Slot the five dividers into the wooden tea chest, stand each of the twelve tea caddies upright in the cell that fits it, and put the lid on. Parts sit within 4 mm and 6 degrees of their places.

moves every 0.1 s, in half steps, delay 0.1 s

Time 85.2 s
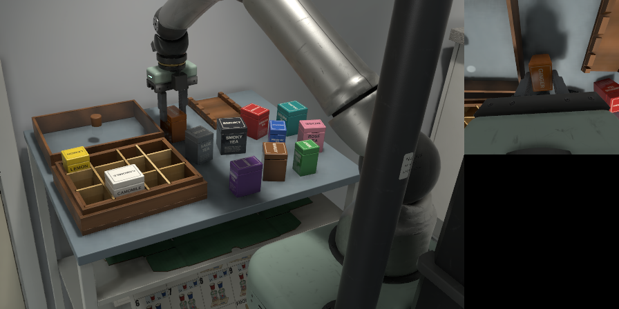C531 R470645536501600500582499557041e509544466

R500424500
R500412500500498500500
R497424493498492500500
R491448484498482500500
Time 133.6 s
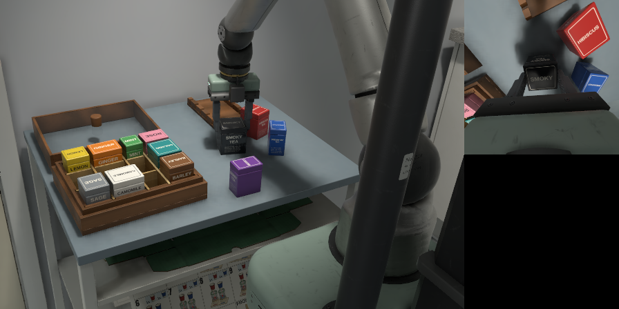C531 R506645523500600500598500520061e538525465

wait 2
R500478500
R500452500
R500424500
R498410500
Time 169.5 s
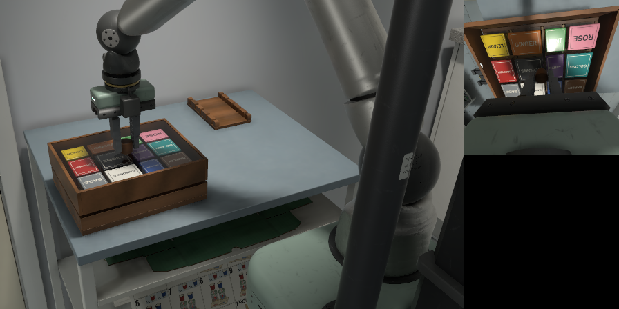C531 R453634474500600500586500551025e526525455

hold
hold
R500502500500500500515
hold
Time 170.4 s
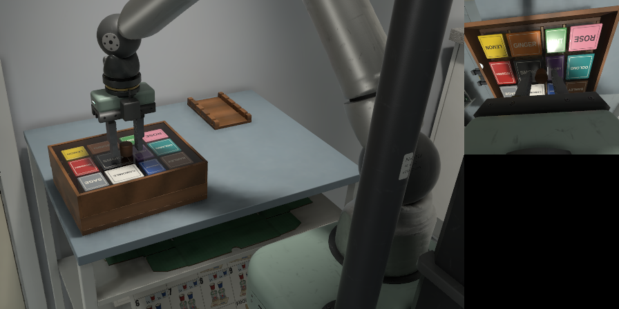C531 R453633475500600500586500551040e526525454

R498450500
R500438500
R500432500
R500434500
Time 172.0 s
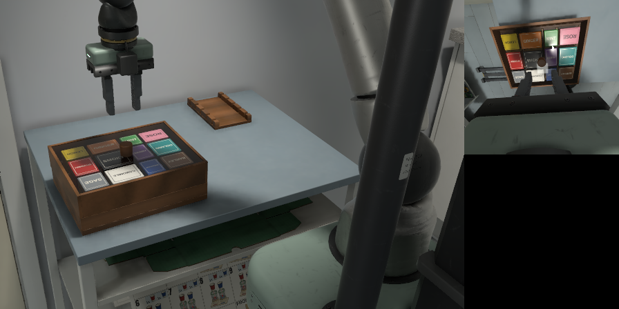C531 R453612474500600500586500551040e532519448

done
